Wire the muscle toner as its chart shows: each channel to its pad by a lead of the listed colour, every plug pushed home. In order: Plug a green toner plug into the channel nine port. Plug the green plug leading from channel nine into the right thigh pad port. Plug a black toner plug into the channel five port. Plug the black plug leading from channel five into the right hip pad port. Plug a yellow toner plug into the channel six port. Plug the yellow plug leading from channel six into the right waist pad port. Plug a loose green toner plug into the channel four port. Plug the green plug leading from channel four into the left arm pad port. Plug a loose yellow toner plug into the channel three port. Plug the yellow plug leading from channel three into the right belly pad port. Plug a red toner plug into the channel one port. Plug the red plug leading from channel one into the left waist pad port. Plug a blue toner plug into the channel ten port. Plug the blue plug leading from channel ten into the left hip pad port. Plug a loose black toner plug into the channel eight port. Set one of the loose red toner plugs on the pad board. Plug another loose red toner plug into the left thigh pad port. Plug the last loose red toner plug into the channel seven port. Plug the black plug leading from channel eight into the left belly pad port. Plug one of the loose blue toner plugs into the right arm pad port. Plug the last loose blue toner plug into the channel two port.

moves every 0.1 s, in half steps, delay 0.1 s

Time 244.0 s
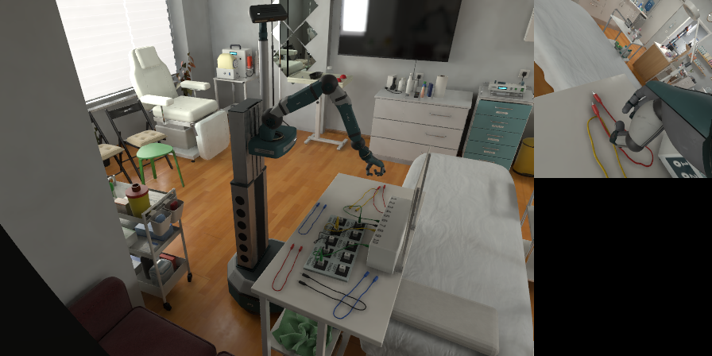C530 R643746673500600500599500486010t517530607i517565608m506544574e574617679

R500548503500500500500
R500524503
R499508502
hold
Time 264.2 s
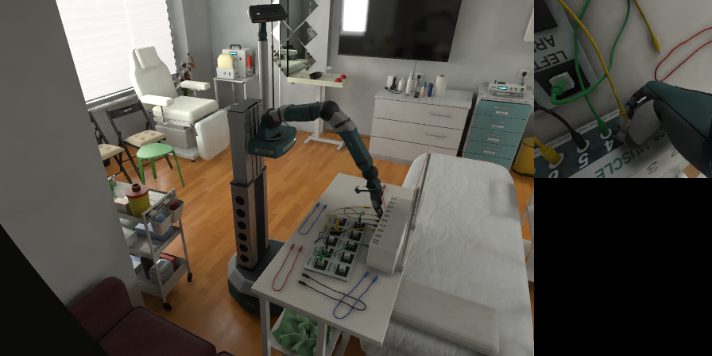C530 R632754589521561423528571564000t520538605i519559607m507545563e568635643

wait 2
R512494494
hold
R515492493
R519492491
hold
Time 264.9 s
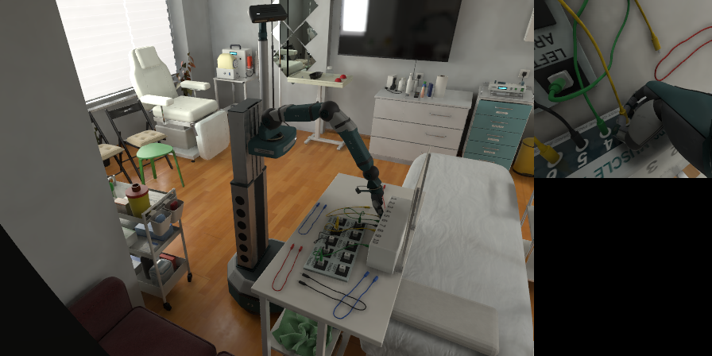C530 R632754589521561423528571564000t520538605i519559608m507545563e568635643

hold
hold
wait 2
R505496496t500513493i503485491
R500500500500500500500t499509496i502488494
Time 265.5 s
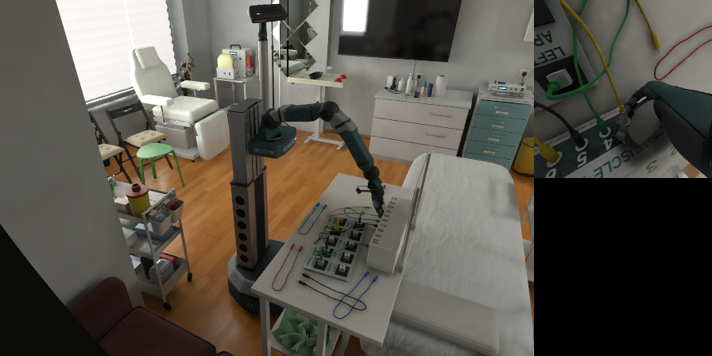C530 R633754589521561423528571564000t520538604i518559608m507545563e568635643

R496500502t499507497i502491495
R495500504t499506497i501492496
R495500504t499504498i501495497
R493500502t500502499i501497498
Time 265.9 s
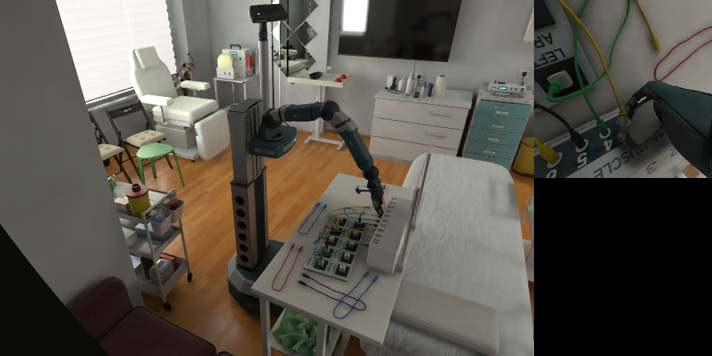C530 R632754589521561423528571564000t519537605i518559608m507545563e568634643

Rm500500501
hold
Rt501503499
hold
hold
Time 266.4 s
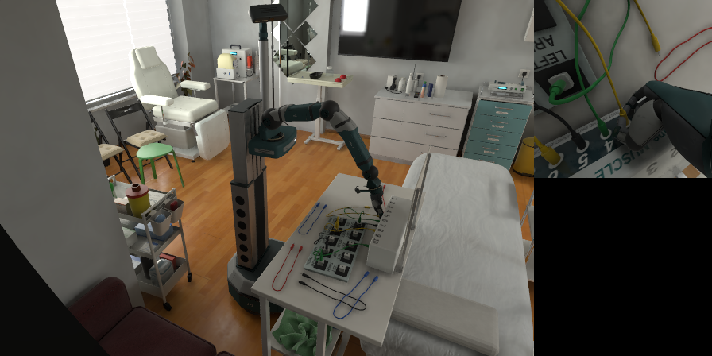C530 R632754589521561423528571564001t518537606i518560608m507545564e568634643

R499500502t500502499i500498499
R500500500t500500499i500499500
R499498502t500498500i500502500
R497494508t500496501i500504500
R489482522500498500500t500496501
R481466536
R478450541504510495500t500498500m500499505
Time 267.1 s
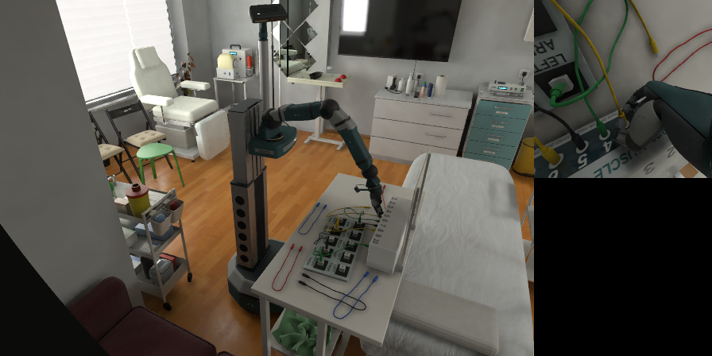C530 R630752592522561424528571564006t518533606i518564608m507545564e567628645

R478442536508526489500t500498500m500500506
R486464529514544481500m500500506
R493494522521558475500m500500505
R497510518523564472500t500499500m500499504
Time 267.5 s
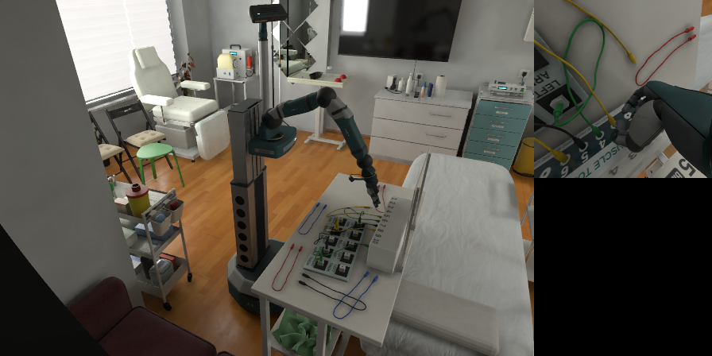C530 R626743600510565425550562560008t518531606i518564608m507545570e564619649

R497510518524564471500m500499503
R495508521527564470500
R495508521527562470500
R496510519528562469500
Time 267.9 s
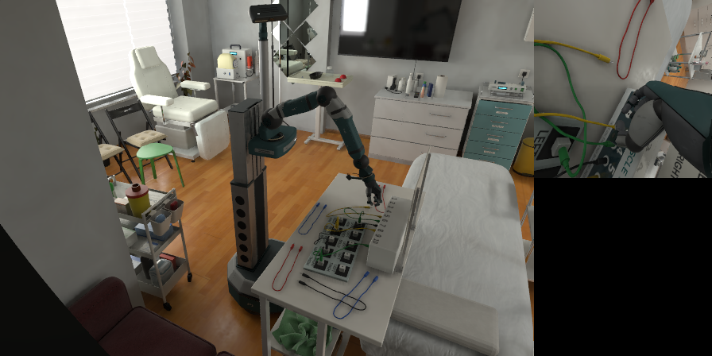C530 R624745604492578438585538536008t518530606i518564608m507543574e564619649

R494512518528560469500
R494510518529560467500
R493510520531560465500
R493510520531558465500
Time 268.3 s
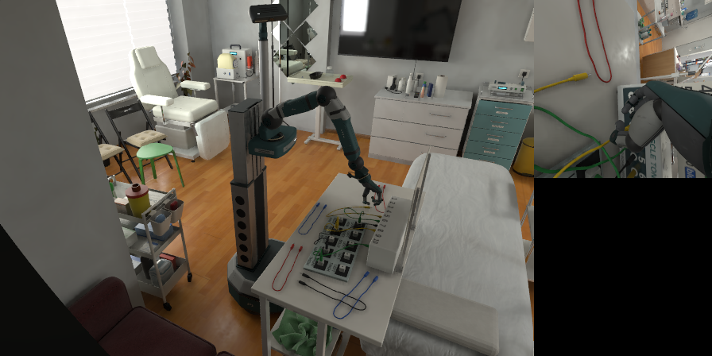C530 R623748609489591461599511499008t518530606i518564608m507543574e564619649

R493512520533558465500
R493512520533556465500
R491512518535554463500
R490512520536554462500
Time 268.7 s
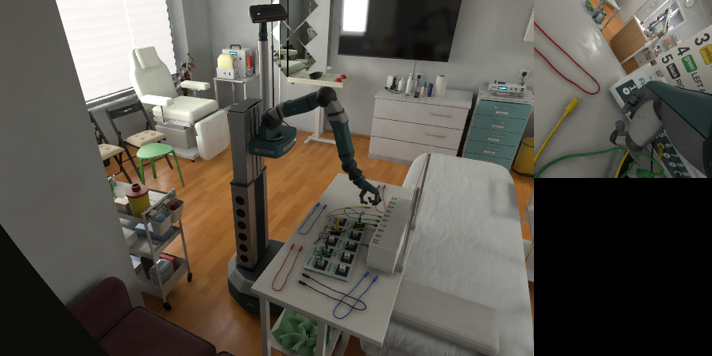C530 R622751614503599486590491458009t518530606i518564608m507543574e564620648

R490512520538554461500
R491512518538550461500
R491512518538550461500
R492514521540548460500
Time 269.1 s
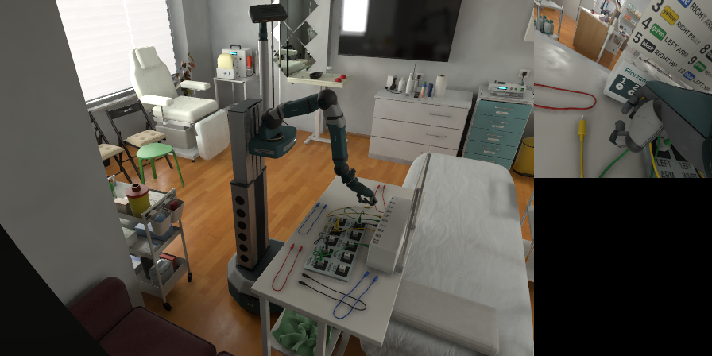C530 R621753619531595507563485424009t518530606i518564608m507543574e566624647

R492516521541546458500
R491520518537540463500
R492524514531532468500
R497532508520520480500
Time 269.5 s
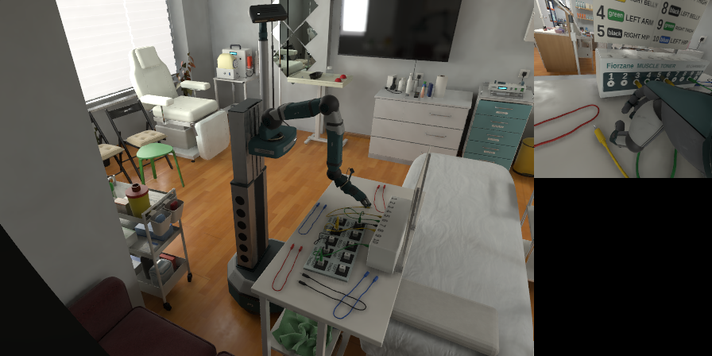C530 R620756624559578518533496406009t518530606i518564608m507543574e569632646

R500536503
R500524500
hold
R498500499
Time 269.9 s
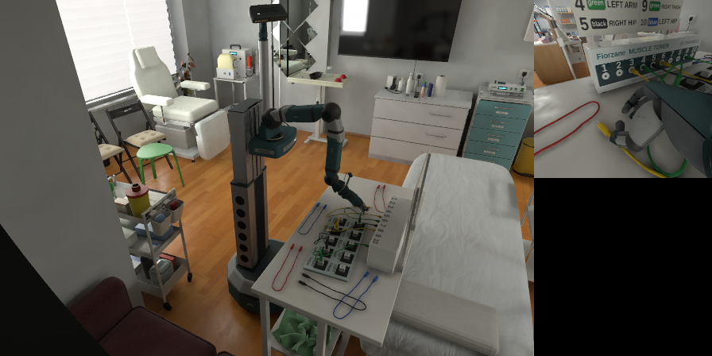C530 R621762624565573519527500404009t518530606i518564608m507543574e570637645

hold
hold
R512504514500496500500
R525510526500492500500
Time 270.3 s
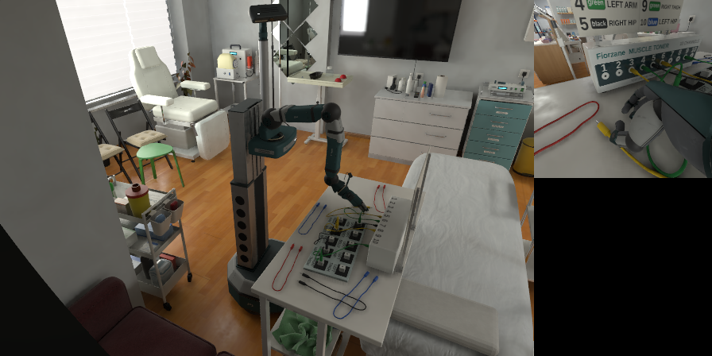C530 R621762625565573519528500404009t518530606i518564608m507543574e571638646

R529516531500492500500
R527520527500492500500
R515524516
R504524508
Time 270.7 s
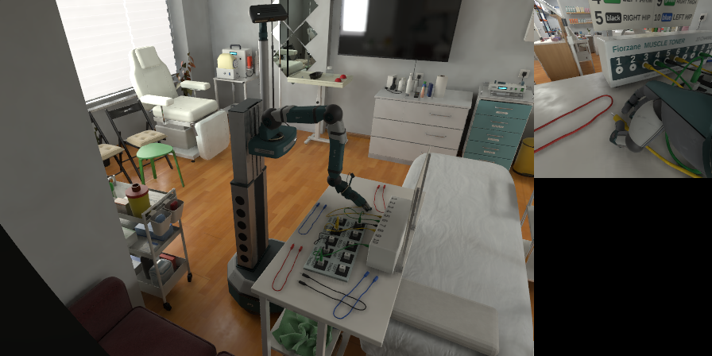C530 R626766631564574523533500406009t518530606i518564608m507543574e574642649

R500516503
Ri499500500
Rt500505500i500495500
hold
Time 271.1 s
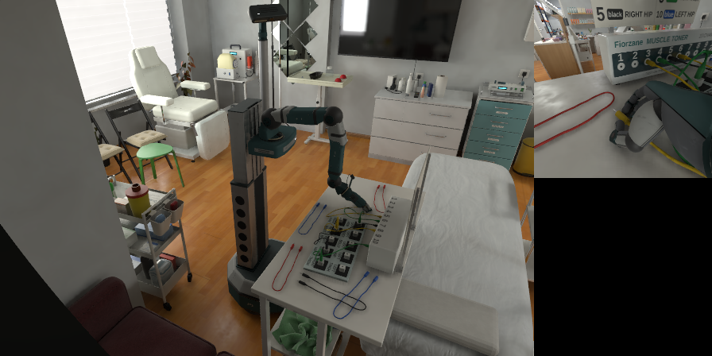C530 R627767631564573523534500406007t518531606i518563607m507543574e574644649

hold
Rt499498500i500501500
Rt499499499i500499499
Rt499502499i500497499m500500497
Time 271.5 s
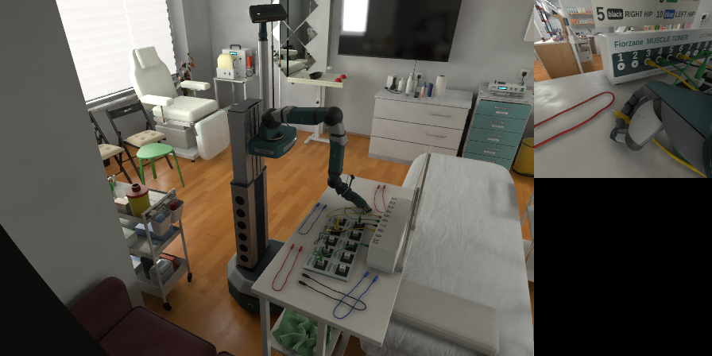C530 R627768631564573523534500406004t519533605i519560606m507543574e574644649

Rt499503499i500496499
Rm500500497
Rt499504499i500496500m500500497
Rm500500497
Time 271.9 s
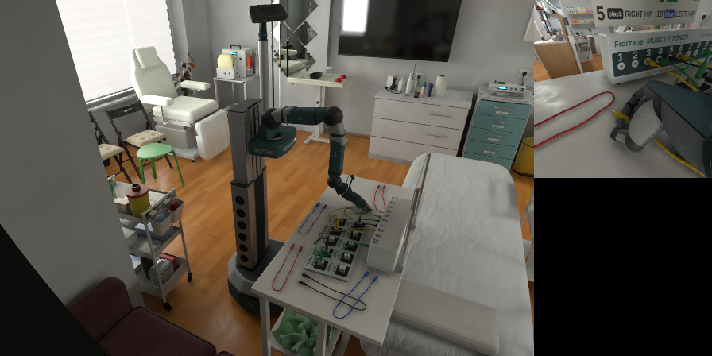C530 R627768631564573523534500406002t519534605i519559606m507544570e574644649

R499498502t499505498m500500497
R499482502
R500466500t500505498i501495498m500500497
R500458500t501503500i501496499m500500497
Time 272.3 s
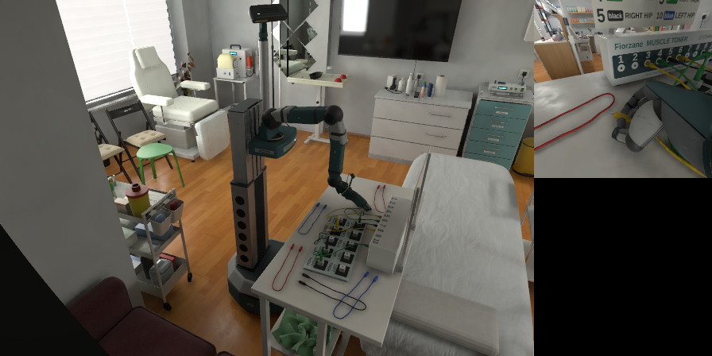C530 R627764631564574523533500406001t518535605i518558607m507544567e573640649

R500466500t500501500i500498499
hold
R502496501m500500501
Rt501502500
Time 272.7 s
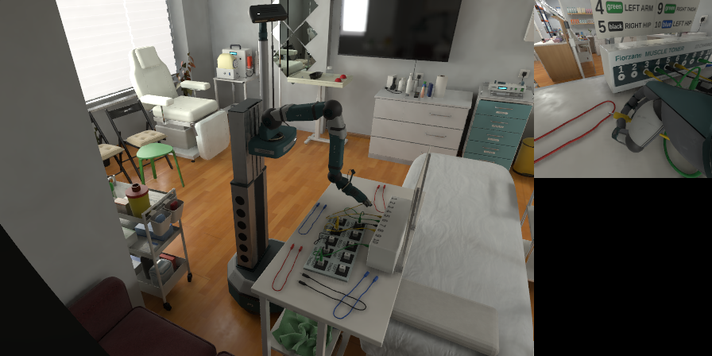C530 R627760631564574523533500406001t518535606i518558607m507544565e572636650

hold
R500486500t501504499i501496498
R500460500t501505498i501495498m500501499
R498426499t501505498m500501498
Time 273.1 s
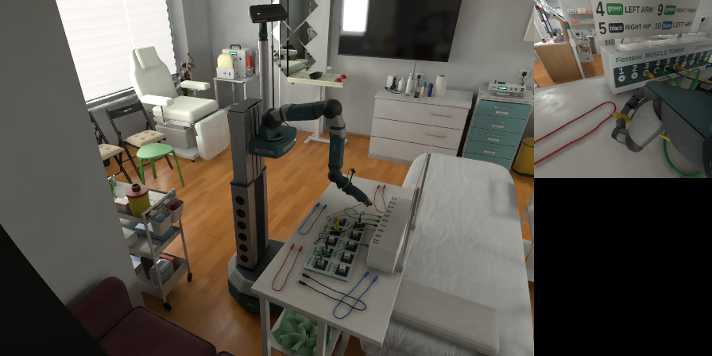C530 R627756631564573523533500406001t518535606i519558607m507544565e571632650

R498396499
R493384482491496506500t501506498i501494497
R482388454475490514500t501507497i501493496m500500499
R469414425461484523500t501508496i502491495
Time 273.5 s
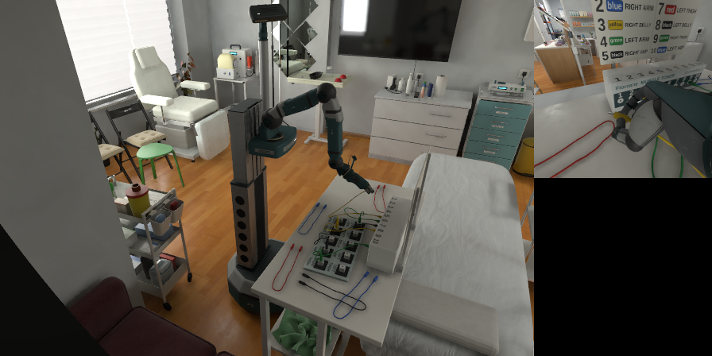C530 R624733626560578518537494407001t518536606i518558608m507545564e561611653

R455454402450478530500t501509495i502490494
R445484392445476537500t501511495i502489494
R438494392443474540500t501512494i502488493
R430496393445474544500
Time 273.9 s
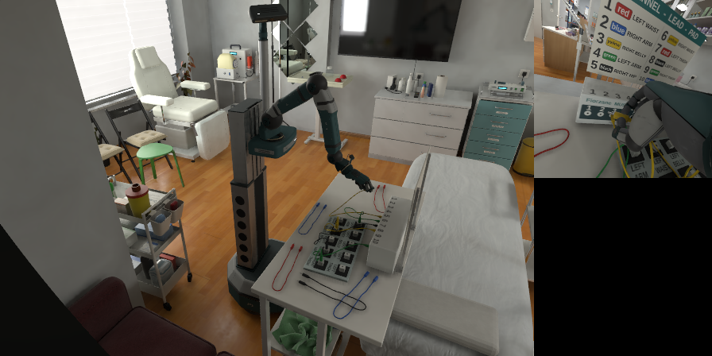C530 R612727604537593493556472422000t518536606i518557608m507545563e551605647

R423498396447474545500
R419500401448474546500
R417498404450474550500
R410498406454474553500
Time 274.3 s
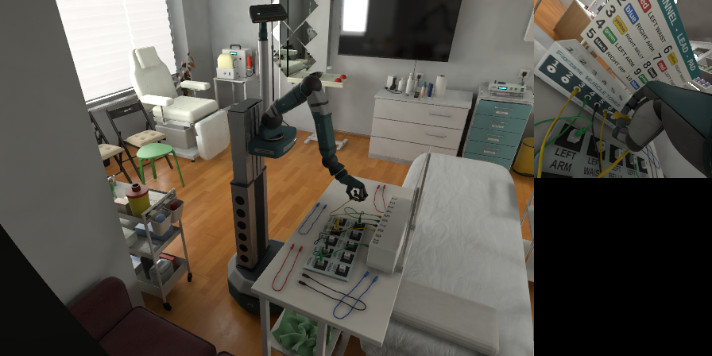C530 R595727582508592462580471447000t518536606i518557608m507545563e543604639

R405498413455474554500
R399502418457474555500
R397506424458476556500
R414530439468480546500
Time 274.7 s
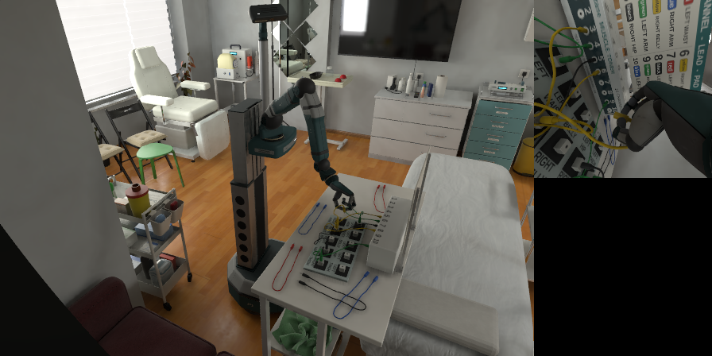C530 R574727563484574434595493470000t518536606i518557608m507545563e536606632

R446568462481488529500
R475586484491496513500
R491582496
R496566499
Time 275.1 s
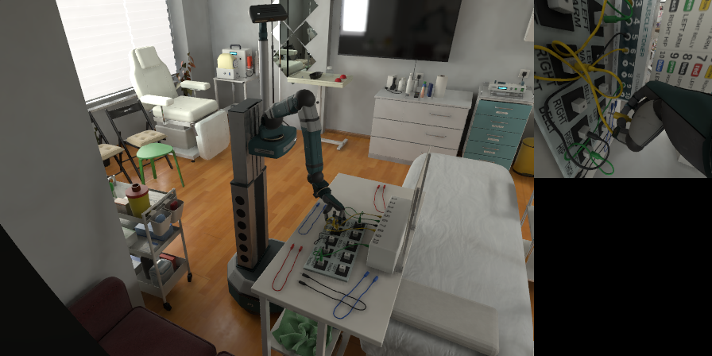C530 R566742558478565427597504475000t518536606i518557608m507545563e537619623

R499550502500500500500t501509496i502491495m500500499
R502534501t501507497i502492496
R502516501t501505498i501494497
hold
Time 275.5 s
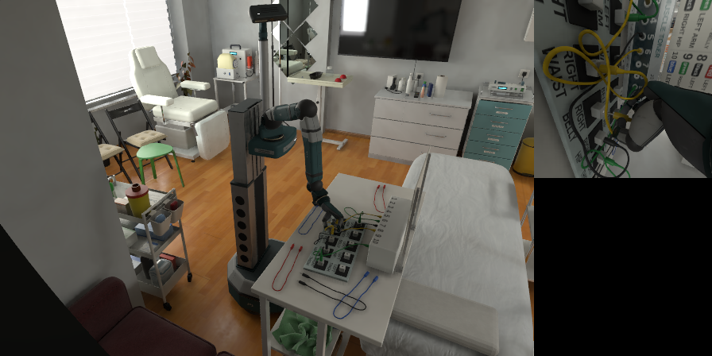C530 R566750558478565427597504475000t518536606i519557608m507545562e538626620

hold
hold
R501504498
R502508494
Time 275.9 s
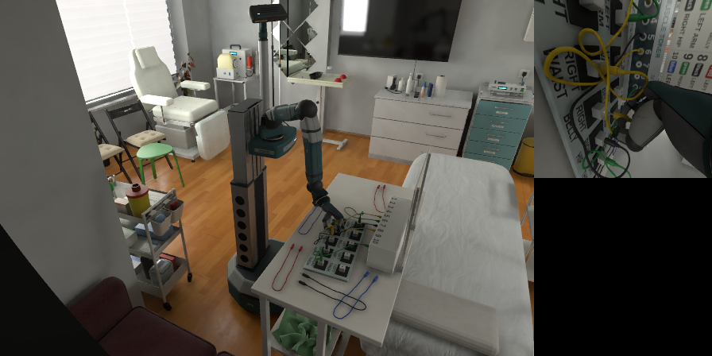C530 R566750558478565427597504475000t518536606i519557608m507545562e539626620

R501508496
R500506500
R500504500
R500506500
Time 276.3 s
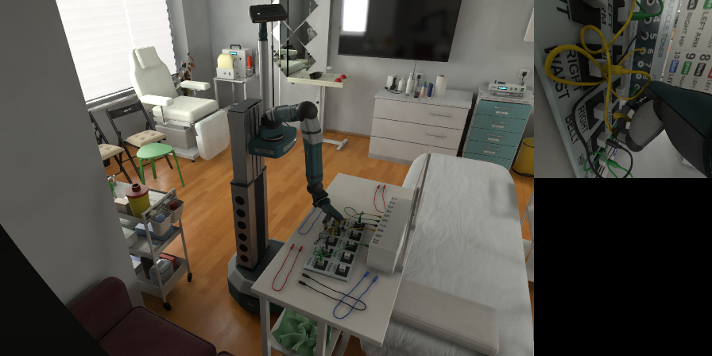C530 R566751557478565427597504475000t518536606i519557608m507545562e539627620

R500506500
R500508500497500500500
R499510502494498498500
R499510504491500496500t501506497
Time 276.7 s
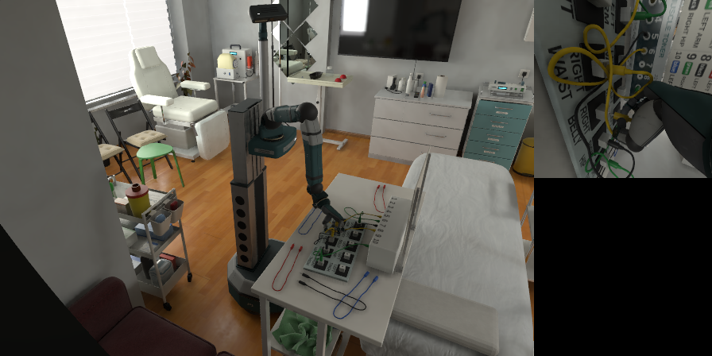C530 R566752557479564426597503475000t517536606i519557608m507545562e539629619

R499508504492500497500t501508497i501492496
R499506502t502509496i502491495
R500504500497500500500t503510495i502490494
Rt503511495i502489494
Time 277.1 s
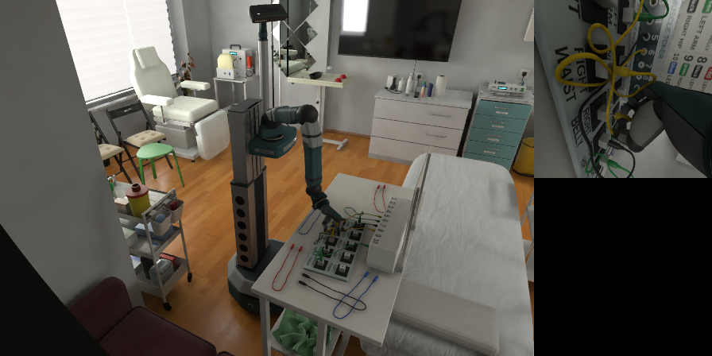C530 R566753558480562424597500475000t516536606i519557608m507545562e539631618

Rt503513494i502488493
R499506502t503515492i503486491m500500501
R496512502t504518489i504483489
R494518505t504519489i504482488
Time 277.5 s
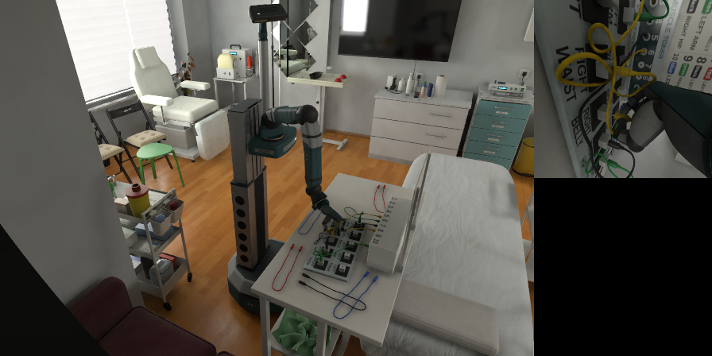C530 R566753558480561424597500475000t517536606i518557608m507545563e540631618

R494522505
R494528505
R494526505
hold
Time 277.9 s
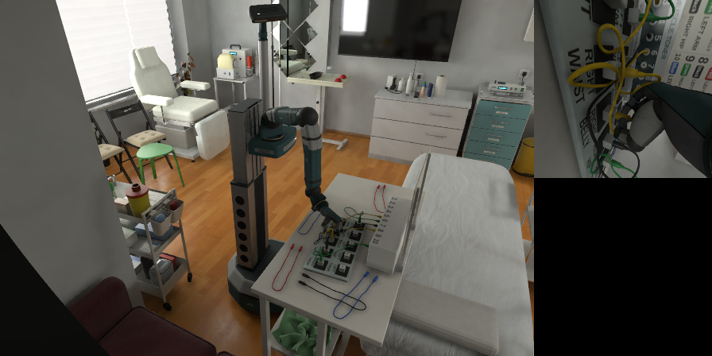C530 R566756558480561423597500475000t515537605i518558608m507545563e540634617

hold
R499506502502500501500t504515492i503484490m500500499
R500498500500500500500t504511495i503488493
R500496500t503509496i502490494
R499496502t502508497i499491495
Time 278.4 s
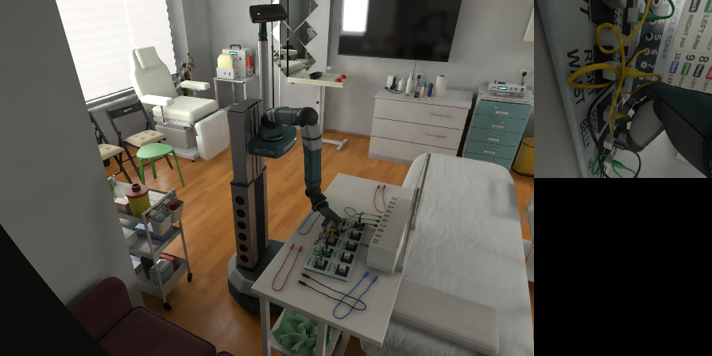C530 R566755558480562424597499474000t517536606i523558609m507545562e540633618

R499496502t501507497i496492495
R498494499t501506497i499493496
R498494499t501506497
Rt501505498i501494497
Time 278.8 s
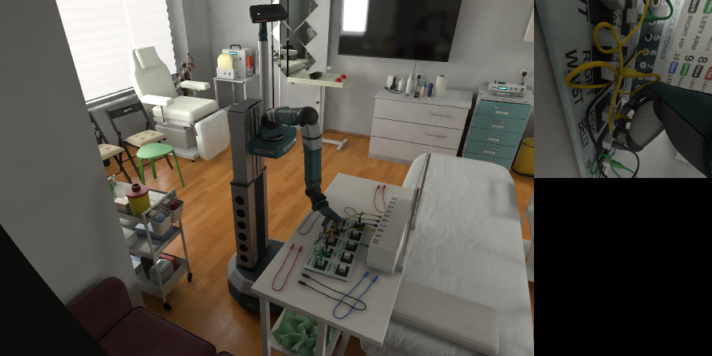C530 R566755558480561424597499475000t517536606i518557608m507545562e540633618

Ri501495497
hold
Rm500500501
Rt500505498
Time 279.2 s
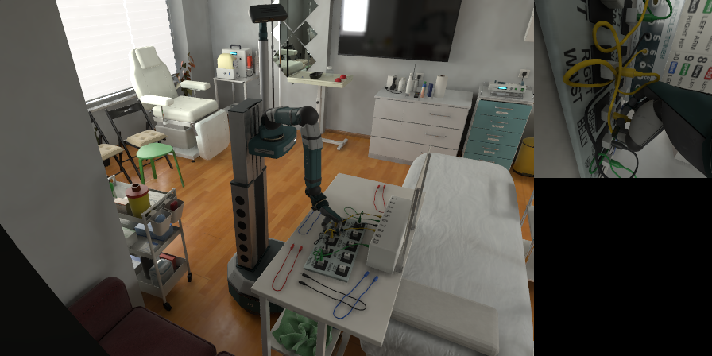C530 R566754558480561423597499475001t518535607i518557608m507545563e540632618

Rt500504498
Rt499502498i500498498m500499503
R502500501t499497500i500503499m500500506
R500498503t499495500i499506500m500500506
R502494507t499495501i499507500m500499504
R506478522502498501500t500496500m500500502
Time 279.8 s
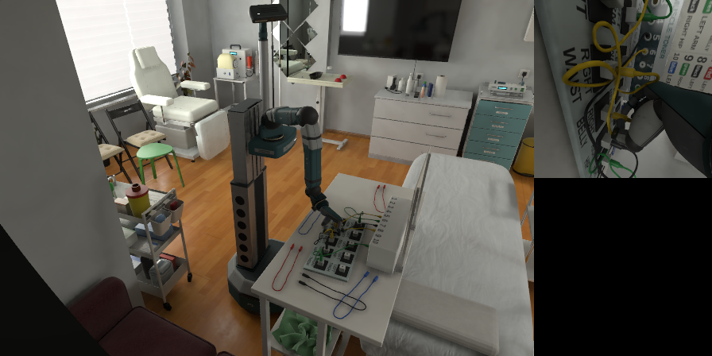C530 R566754558480561423597499475006t518532607i518562608m507544569e540632618

R509456534500494500500t500499500i500501500m499500505
R510426537500494500500
R513406532501496498500m500500502
R533414529507498490500m500500501
